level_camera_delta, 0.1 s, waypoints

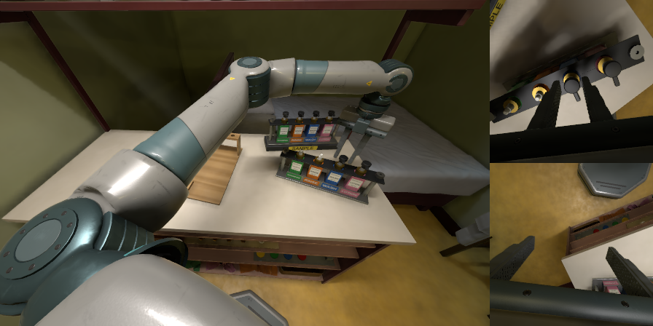R 448 296 77, 0 100 0, -83 0 56, 128. L 351 389 431, 0 100 0, 77 0 -64, 38. Base. Head 34 44. Camera 553, 0 70 72, 100 0 0

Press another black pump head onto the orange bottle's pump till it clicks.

R500500500500500500500 L491478501500498501500 B500500500 E497500
